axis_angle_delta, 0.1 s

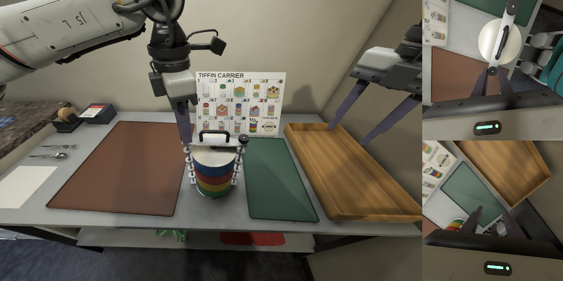R 411 -340 273, 0 0 -100, -80 -60 0, 60. L 426 68 251, 0 0 -100, -92 -38 0, 27. Base. Head 0 45. Camera 151 0 503, 71 0 -71, 0 -100 0

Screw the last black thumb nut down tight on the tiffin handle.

right position: 0.0 0.0 0.0
left position: 0.0 0.0 -0.1; gripper: 4.2
base: 0.0 0.0 0.0
